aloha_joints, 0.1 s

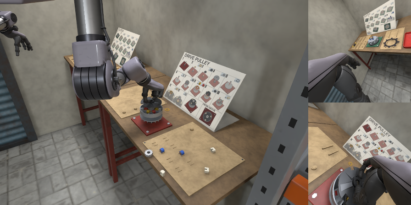R joints -29 5 104 -29 -53 62, 285 -365 121, -1 0 -100, 70 -71 -1, 13, tips 15 26 110, 22 62 110, 5 45 63, -12 43 56, -28 41 51. L joints 21 21 80 23 -65 -4, 592 425 260, 0 0 -100, -100 0 0, 96, tips 15 12 123, 26 -105 124, 5 -106 125, -16 -106 122, -40 -102 103. Torso joints 742. Base. Camera -541 -424 594, 86 5 -50, 6 -100 0
[0.372, 0.370, 1.399, 0.393, -1.137, -0.068, 1.00, 0.015, 0.012, 0.123, 0.026, -0.105, 0.124, 0.005, -0.106, 0.125, -0.016, -0.106, 0.122, -0.040, -0.102, 0.103, -0.501, 0.087, 1.807, -0.501, -0.923, 1.078, 0.13, 0.015, 0.026, 0.110, 0.022, 0.062, 0.110, 0.005, 0.045, 0.063, -0.012, 0.043, 0.056, -0.028, 0.041, 0.051, 0.742, 0.000, 0.000, 0.000]

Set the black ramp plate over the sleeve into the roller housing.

[0.372, 0.370, 1.398, 0.393, -1.137, -0.068, 1.00, 0.015, 0.012, 0.123, 0.026, -0.105, 0.124, 0.005, -0.106, 0.125, -0.016, -0.106, 0.122, -0.040, -0.102, 0.103, -0.491, 0.082, 1.763, -0.517, -0.892, 1.097, 0.00, 0.019, 0.041, 0.103, 0.021, 0.049, 0.103, 0.005, 0.045, 0.063, -0.012, 0.043, 0.057, -0.028, 0.041, 0.051, 0.742, 0.000, 0.000, 0.000]
